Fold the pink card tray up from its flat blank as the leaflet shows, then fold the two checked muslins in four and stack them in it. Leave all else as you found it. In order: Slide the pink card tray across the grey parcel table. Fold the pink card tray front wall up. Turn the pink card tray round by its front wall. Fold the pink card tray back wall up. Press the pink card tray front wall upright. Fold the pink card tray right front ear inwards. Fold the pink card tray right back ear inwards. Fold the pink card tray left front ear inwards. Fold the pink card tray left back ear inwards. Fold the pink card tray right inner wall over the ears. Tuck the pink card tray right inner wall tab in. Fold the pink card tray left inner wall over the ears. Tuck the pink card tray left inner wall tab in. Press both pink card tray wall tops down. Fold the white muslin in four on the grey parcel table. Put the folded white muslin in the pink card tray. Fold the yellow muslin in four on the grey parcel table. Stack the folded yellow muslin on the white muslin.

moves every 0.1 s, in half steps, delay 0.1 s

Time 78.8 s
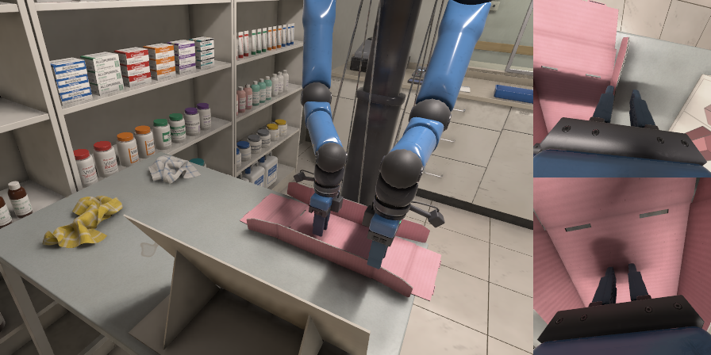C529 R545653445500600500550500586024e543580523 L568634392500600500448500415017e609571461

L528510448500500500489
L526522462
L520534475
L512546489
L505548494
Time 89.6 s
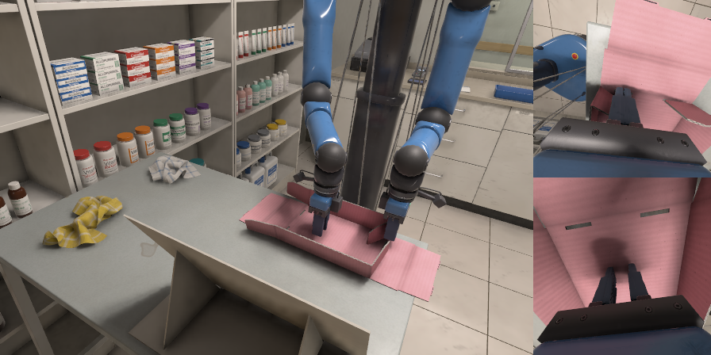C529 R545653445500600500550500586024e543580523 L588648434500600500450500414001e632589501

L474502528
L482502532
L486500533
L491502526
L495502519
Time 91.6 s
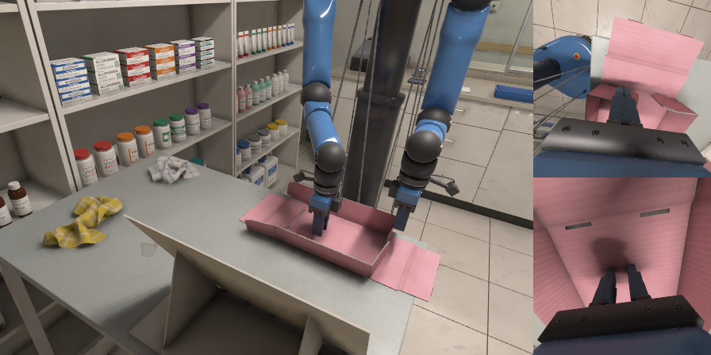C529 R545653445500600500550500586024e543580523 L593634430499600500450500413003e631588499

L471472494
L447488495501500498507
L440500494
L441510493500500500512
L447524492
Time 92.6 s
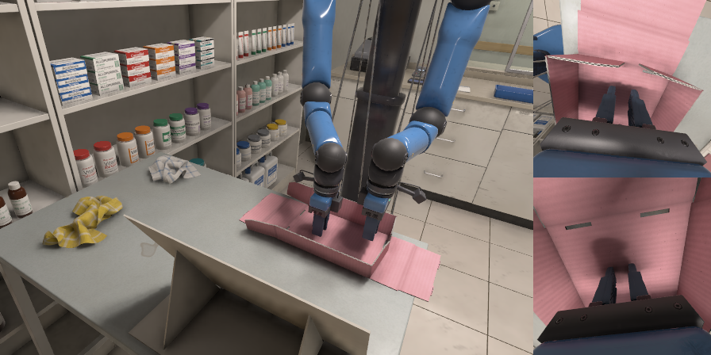C529 R545653445500600500550500586024e543580523 L574645428500600500450500413025e623586490

L500546497
L500530497
L500520497
L498514499
L498510499
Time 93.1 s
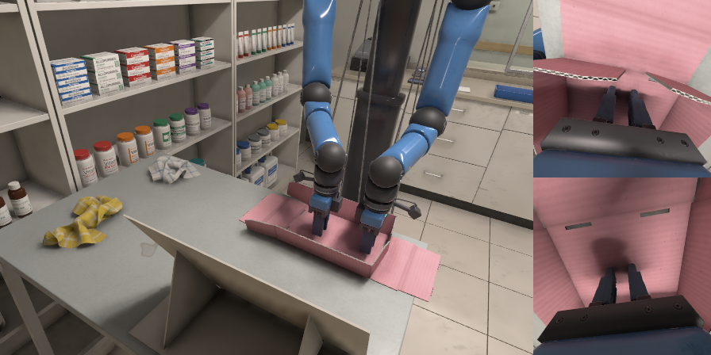C529 R545653445500600500550500586024e543580523 L574653428500600500450500413026e623586490

L500510497
L500512497
L500514497
hold
hold
R501502506501502498497 L501516498
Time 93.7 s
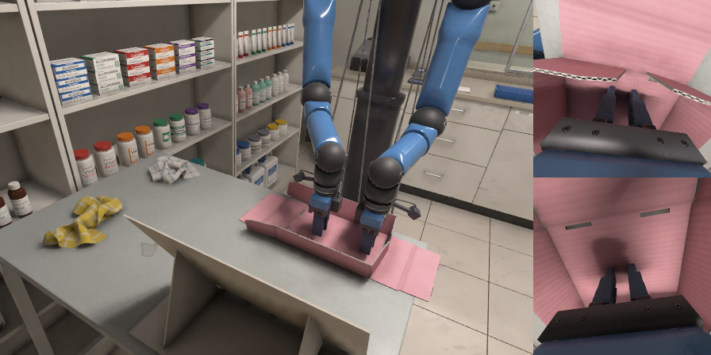C529 R545653445500600500550501586024e543580523 L574653428500600500450500413026e622586490

R496484505501504498492 L500518497
R485456496500504500500 L501520498
R472438490502504501484
R453442487
R437452484
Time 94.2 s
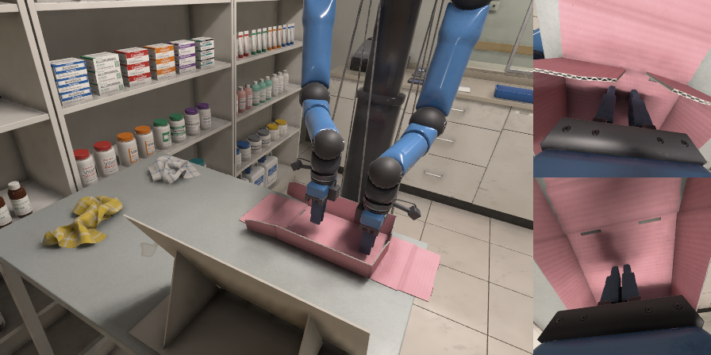C529 R537640444500600500553500585008e541581524 L574653428500600500450500413026e622586490

R433458483
R432462482
R427478478
R424496473500500500503
R422504472500500500503
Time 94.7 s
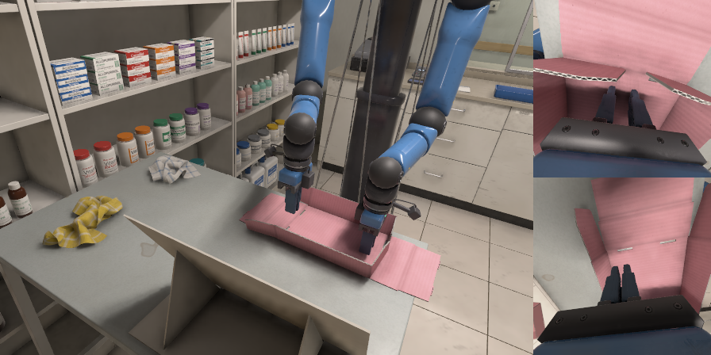C529 R519633440500600500553500585008e534577517 L574653428500600500450500413026e622586490

R421502470500500500503
R422502469500500500495
R426506473
R449522481
R475538490
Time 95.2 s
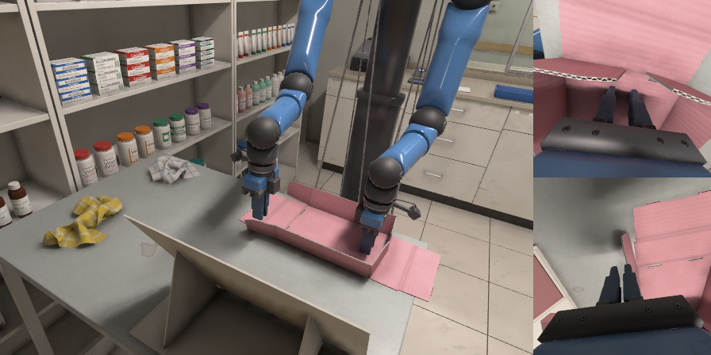C529 R499637433501600500553499585002e525569508 L574653428500600500450500413026e622586490

R488548495
R494550495
R495542496
R495530496
R497516495
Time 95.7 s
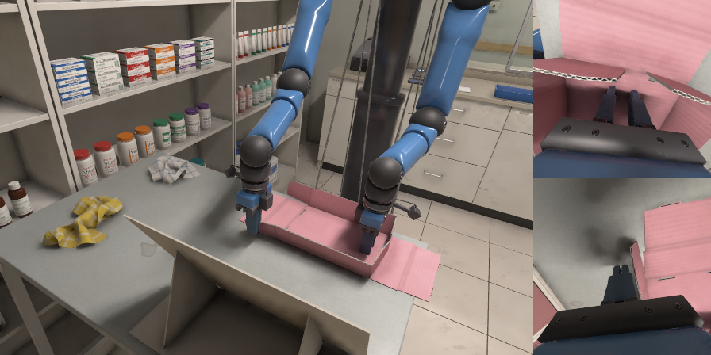C529 R497646433500600500553500585002e523566505 L574653428500600500450500413026e622586490

hold
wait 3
R498504496
R498506493
hold
hold
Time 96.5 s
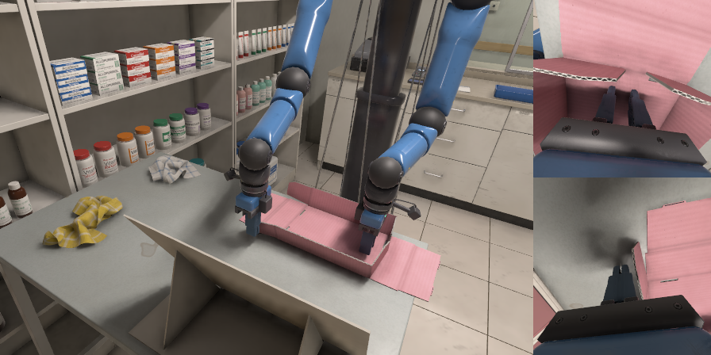C529 R497647432500600500553500585002e522565504 L574653428500600500450500413026e622586490

hold
R503504503
R508504509
R513504519
R517504527
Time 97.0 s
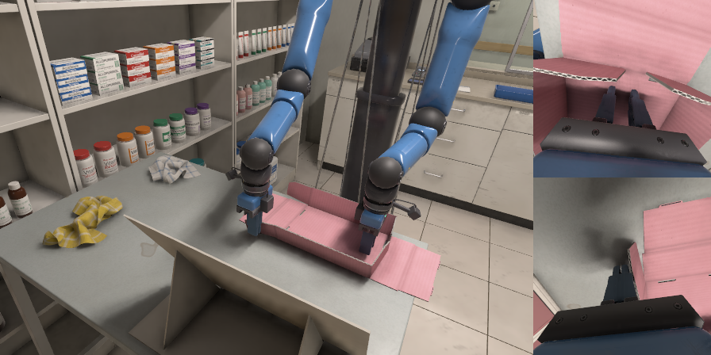C529 R499647435500600500553500585002e524569508 L574653428500600500450500413026e622586490

R518506531
R517510533
R516512534
R517512533
R521514531
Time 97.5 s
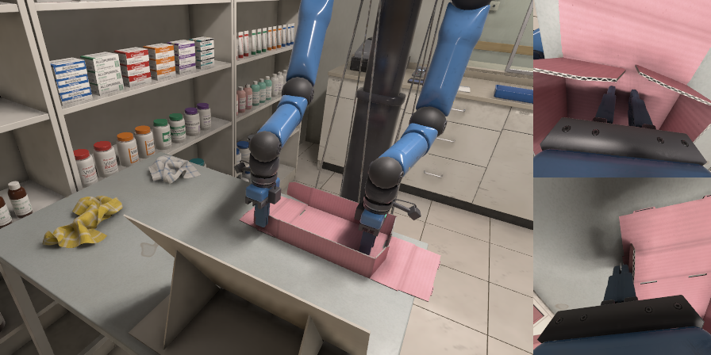C529 R504646443500600499553501585001e529577519 L574653428500600500450500413026e622586490

R527514527
R532512521
R534512515
R535512508
R537510502
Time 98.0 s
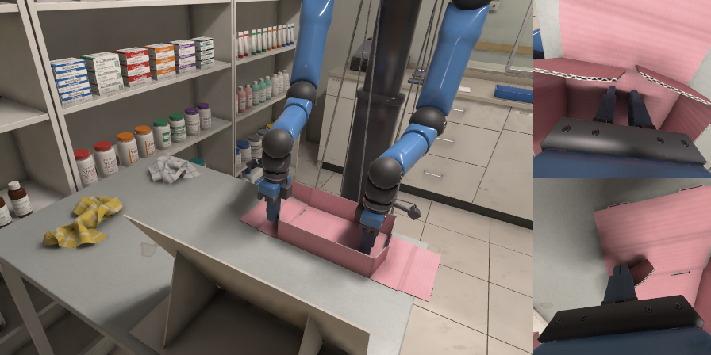C529 R513647448500600499553501585001e533581525 L574653428500600500450500413026e622586490

R537510497
R537510489503500500500
R538510482
R533506476
R526502469
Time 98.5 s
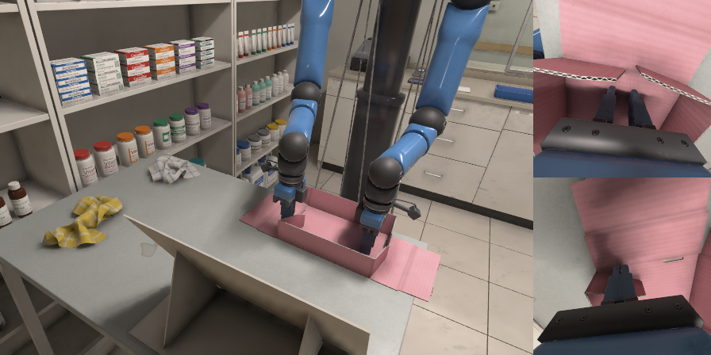C529 R523648446500600500553500585002e536580523 L574653428500600500450500413026e622586490

R521502465
R515502463
R511502462
R507500467
R505500475
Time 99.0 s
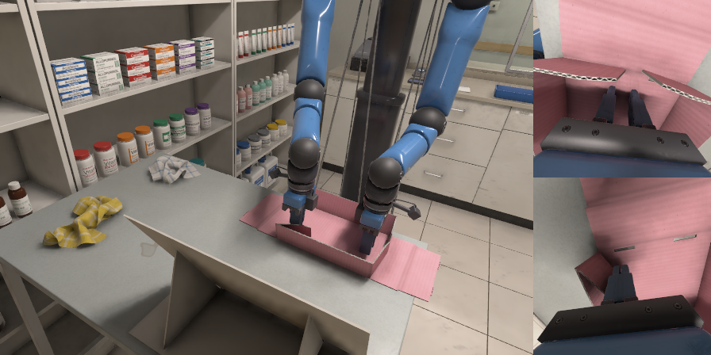C529 R527648437500600500553500585002e537575514 L574653428500600500450500413026e622586490

R502502486
hold
hold
R495502506
R490500518
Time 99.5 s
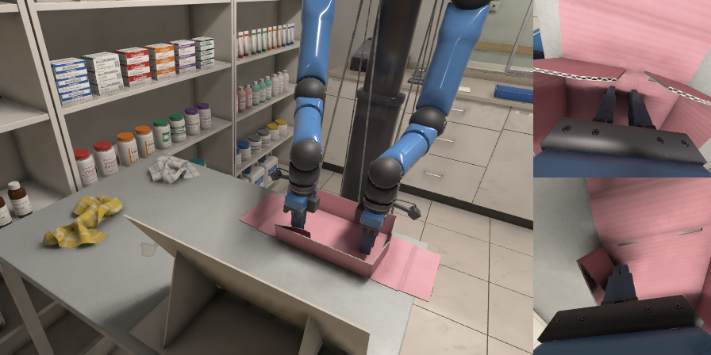C529 R527648436500600500553500585002e537575514 L574653428500600500450500413026e622586490

R487496528
R482494534
R476490532
R471484528
R469478521
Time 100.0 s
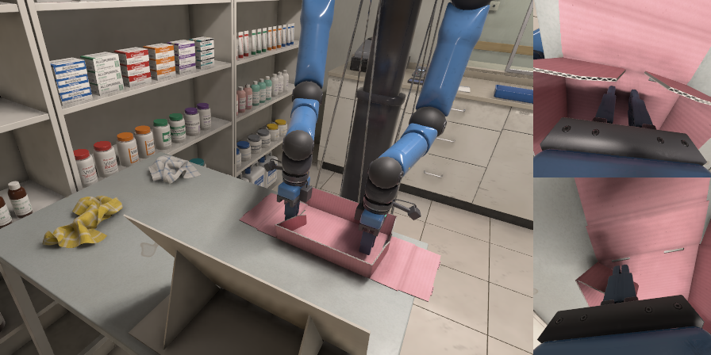C529 R522644446500600500553500585002e536580524 L574653428500600500450500413026e622586490

R470472514
R474458507
R479450506
R495462522
R510478542
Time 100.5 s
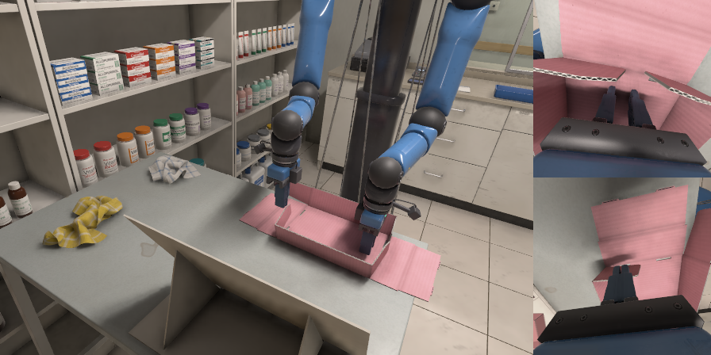C529 R516633451500600500553500585002e535582528 L574653428500600500450500413026e622586490

R524492559
R533502569
R536506572
R535506573
R535506573
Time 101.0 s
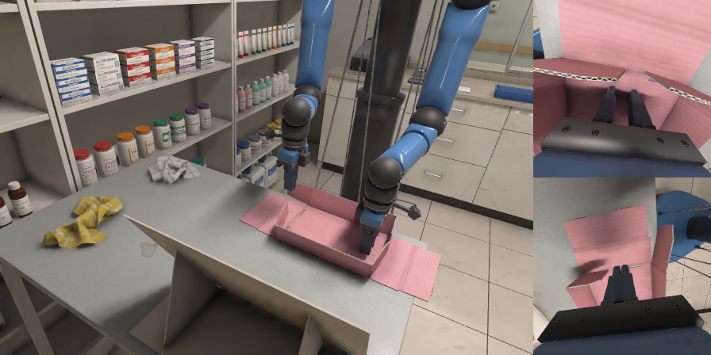C529 R526632473500600500553500585002e540588547 L574653428500600500450500413026e622586490

R535506573
R534508572
R533514569
R530526561
R524540549
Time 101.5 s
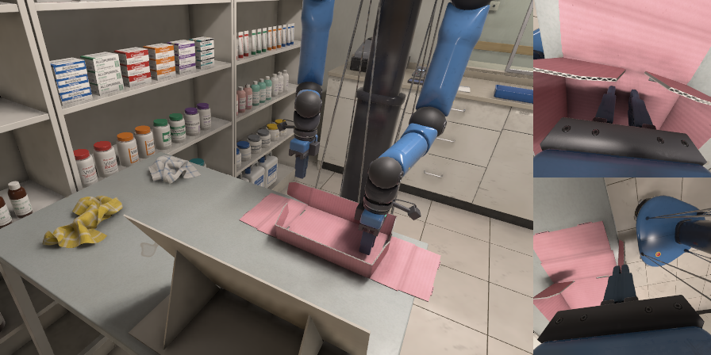C529 R534635491500600500553500585002e544589569 L574653428500600500450500413026e622586490

R514548527
R503552505
R498544496
R498530496
R498516496
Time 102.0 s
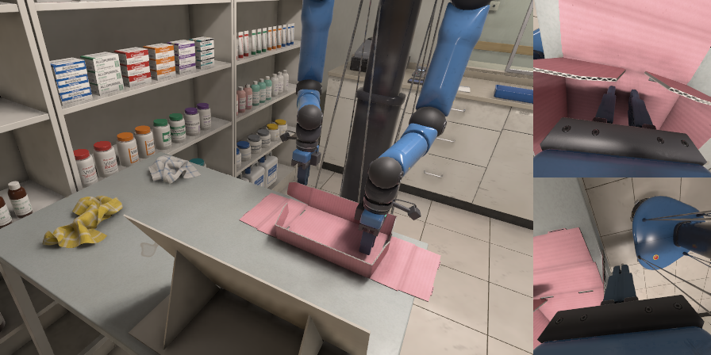C529 R536647495500600500553500585002e544588574 L574653428500600500450500413026e622586490

hold
hold
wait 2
R498500496
R498498496
hold
